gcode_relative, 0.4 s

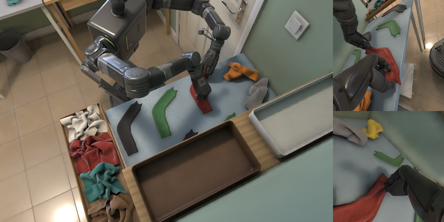R 574 -93 68, 6 -3 -100, 87 -49 7, 0, tips 15 40 126, 19 53 126, 4 50 127, -13 47 122, -28 49 109. L 510 89 33, 0 0 -100, -2 100 0, 36, tips 15 -22 124, 21 -72 125, 4 -73 125, -13 -73 122, -27 -75 110. Base. Camera 668 -619 1043, -21 34 -92, 88 47 -3

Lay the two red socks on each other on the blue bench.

T1 G91 G1 X0.0 Y0.0 Z0.0 A0.0 B0.0 C0.0 S0.2
T2 G91 G1 X-3.6 Y8.3 Z22.5 A0.1 B-0.3 C3.2 S39.1
